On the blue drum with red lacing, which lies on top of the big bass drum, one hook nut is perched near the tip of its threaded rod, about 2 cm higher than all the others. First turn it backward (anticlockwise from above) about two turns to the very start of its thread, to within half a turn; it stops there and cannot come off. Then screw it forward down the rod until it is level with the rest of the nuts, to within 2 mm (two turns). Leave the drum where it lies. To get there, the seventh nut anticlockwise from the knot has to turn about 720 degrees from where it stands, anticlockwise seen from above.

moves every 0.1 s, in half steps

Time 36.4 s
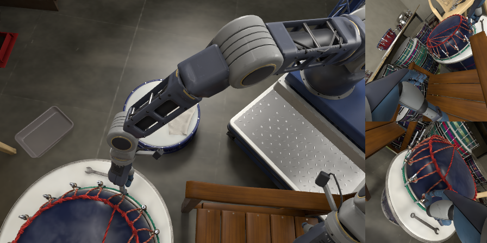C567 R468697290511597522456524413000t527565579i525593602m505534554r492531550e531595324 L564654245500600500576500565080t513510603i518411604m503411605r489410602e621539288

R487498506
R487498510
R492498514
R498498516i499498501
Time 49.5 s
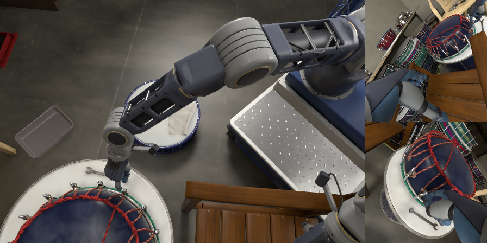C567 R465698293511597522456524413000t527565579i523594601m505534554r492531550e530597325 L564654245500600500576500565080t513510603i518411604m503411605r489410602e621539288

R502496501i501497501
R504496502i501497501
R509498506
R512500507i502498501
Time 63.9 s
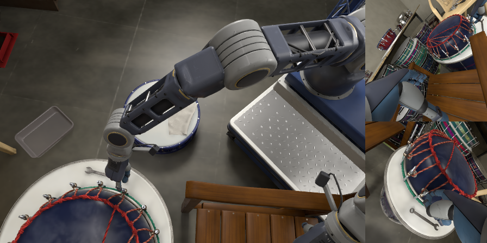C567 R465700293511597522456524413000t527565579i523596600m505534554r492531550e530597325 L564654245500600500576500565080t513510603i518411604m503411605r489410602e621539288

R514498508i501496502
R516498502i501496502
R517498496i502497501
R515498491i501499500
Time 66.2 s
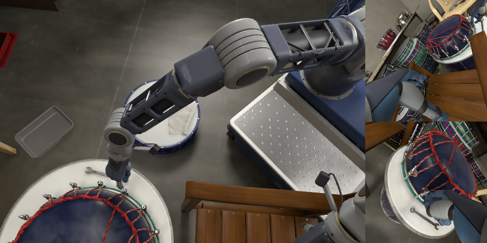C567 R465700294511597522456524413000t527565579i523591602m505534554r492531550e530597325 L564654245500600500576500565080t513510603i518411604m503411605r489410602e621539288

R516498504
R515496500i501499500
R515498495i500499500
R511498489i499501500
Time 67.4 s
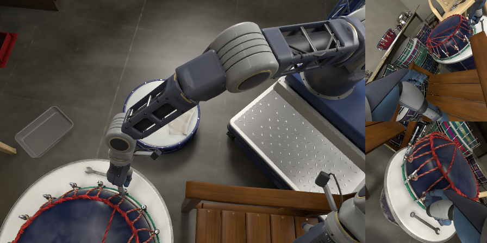C567 R466700290511597522457524413000t527565579i526595601m505534554r492531550e530598324 L564654245500600500576500565080t513510603i518411604m503411605r489410602e621539288

R493498517
R501500518i498495502
R509498515
R513498510i500496501
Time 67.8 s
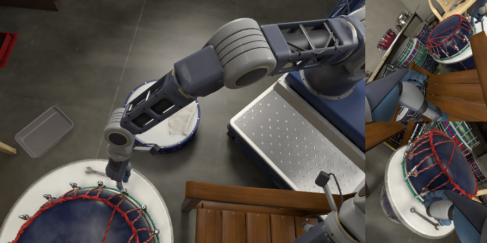C567 R466700294511597522456524413000t527565579i522593602m505534554r492531550e530597326 L564654245500600500576500565080t513510603i518411604m503411605r489410602e621539288

R516498504i501498500
R517498500
R515498495i502501500
R511498489
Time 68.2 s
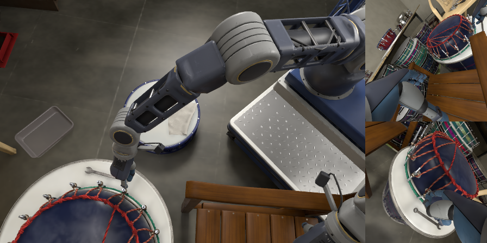C567 R468700294511597522456524413000t527565579i523591602m505534554r492531550e530595326 L564654245500600500576500565080t513510603i518411604m503411605r489410602e621539288

R506498485
R500496485
R494498489
R490498492
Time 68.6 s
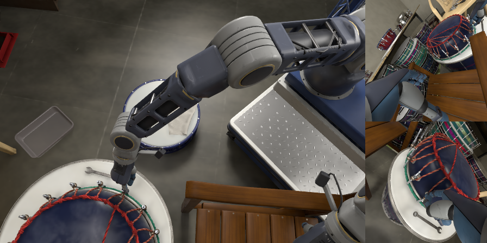C567 R469700291511597522456524413000t527565579i525591603m505534554r492531550e531595324 L564654245500600500576500565080t513510603i518411604m503411605r489410602e621539288

R486498497i499502499
R485498500
R486496507i497502499
R490498515
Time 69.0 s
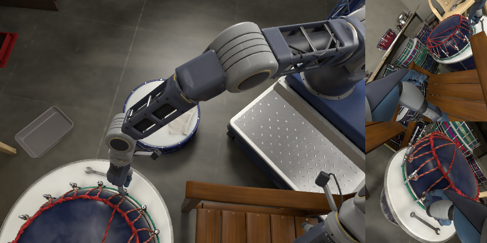C567 R466700290511597522457524413000t527565579i526595601m505534554r492531550e530598324 L564654245500600500576500565080t513510603i518411604m503411605r489410602e621539288

R493498517i497498501
R501500518i498497501
R509498515i499497501
R513498512i500496501
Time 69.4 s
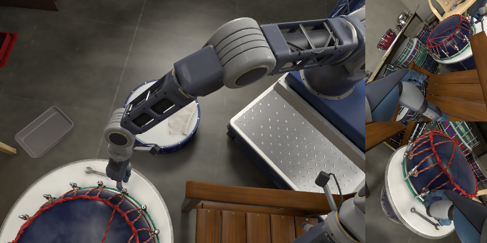C567 R465700293511597522456524413000t527565579i522595601m505534554r492531550e530597326 L564654245500600500576500565080t513510603i518411604m503411605r489410602e621539288

R515498506i501497501
R515498500i501497501
R514498493i502499501
R511498489i502501500
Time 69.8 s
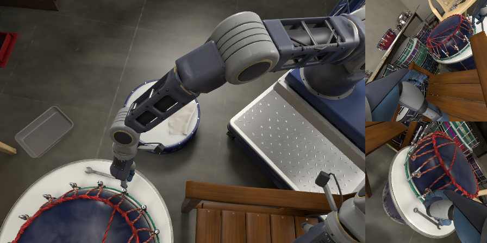C567 R469700294511597522456524413000t527565579i523591602m505534554r492531550e530595326 L564654245500600500576500565080t513510603i518411604m503411605r489410602e621539288

R507498488i501501500
R502496486
R495496485i501503499
R489498489
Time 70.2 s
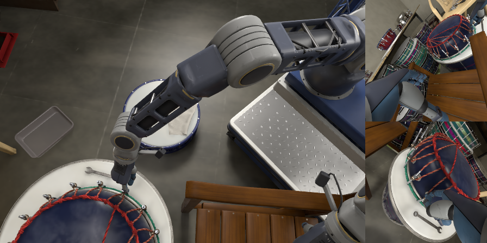C567 R469700291511597522456524413000t527565579i525590603m505534554r492531550e531595324 L564654245500600500576500565080t513510603i518411604m503411605r489410602e621539288

R486498497
R484498502
R485498509i498501500
R490498513i497499500e498506499
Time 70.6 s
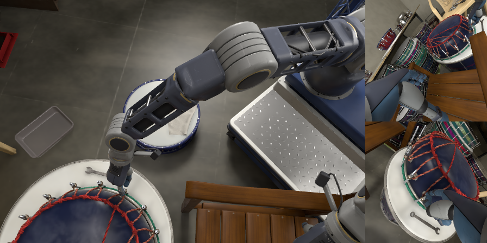C567 R466700290511597522457524413000t527565579i526596601m505534554r492531550e530598324 L564654245500600500576500565080t513510603i518411604m503411605r489410602e621539288

R496498516i497498501
R500500515
R502500512i499497502
Ri500495502
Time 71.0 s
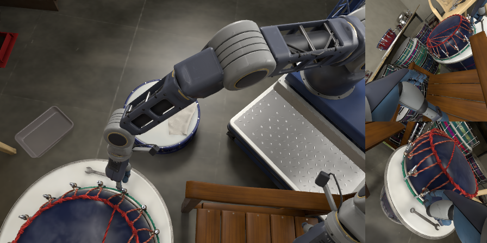C567 R465701293511597522456524413000t527565579i523595601m505534554r492531550e530598325 L564654245500600500576500565080t513510603i518411604m503411605r489410602e621539288

R502496501
Ri501497501
Ri502499500
hold
R506498502i502500500
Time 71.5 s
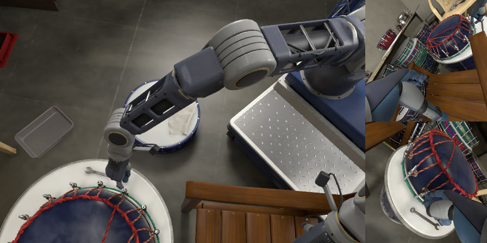C567 R465700293511597522456524413000t527565579i523590603m505534554r492531550e530598325 L564654245500600500576500565080t513510603i518411604m503411605r489410602e621539288

R510498506i502501500
R514498508
R516498502i502501499
R514498497
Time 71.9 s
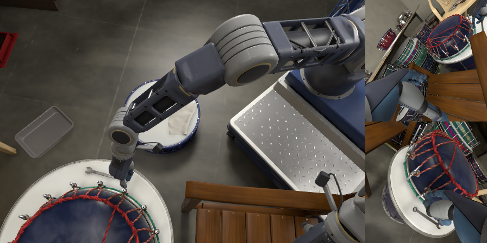C567 R468700294511597522456524413000t527565579i525591602m505534554r492531550e530595326 L564654245500600500576500565080t513510603i518411604m503411605r489410602e621539288

R512498492i500501499
R509498489i499501500
R504498484i499500500
R497498486i499500500
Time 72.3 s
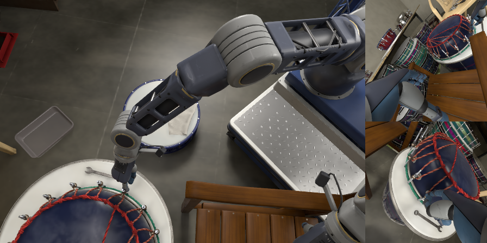C567 R469700292511597522456524413000t527565579i525592602m505534554r492531550e531595324 L564654245500600500576500565080t513510603i518411604m503411605r489410602e621539288

R492498488i499501500
R488498493i499501500
R486498498i499502500
R485496505
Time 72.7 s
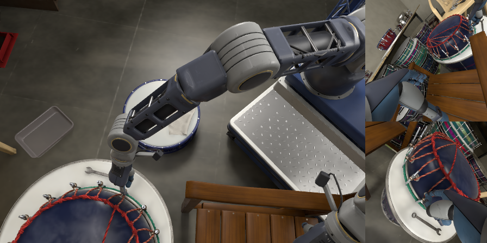C567 R467701290511597522457524413000t527565579i526593602m505534554r492531550e530598323 L564654245500600500576500565080t513510603i518411604m503411605r489410602e621539288

R487498512
R491498518i498500500
R496498520i498499500
R504498517
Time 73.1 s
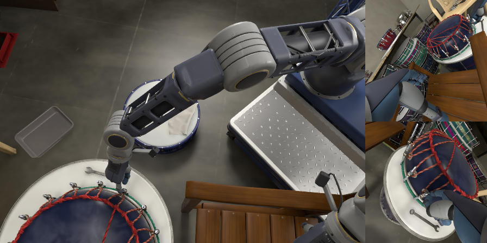C567 R465700292511597522456524413000t527565579i523597600m505534554r492531550e530598324 L564654245500600500576500565080t513510603i518411604m503411605r489410602e621539288

R511498515i500496502
R515498510i500495502
R516498502i501495502
R517498496
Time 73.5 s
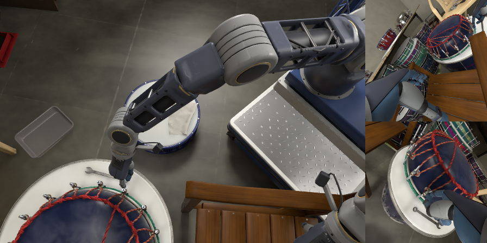C567 R468701294511597522456524413000t527565579i523591602m505534554r492531550e530596326 L564654245500600500576500565080t513510603i518411604m503411605r489410602e621539288

R512498492i501500500
R510498487i501501499
R504498484i501502499
R497498486
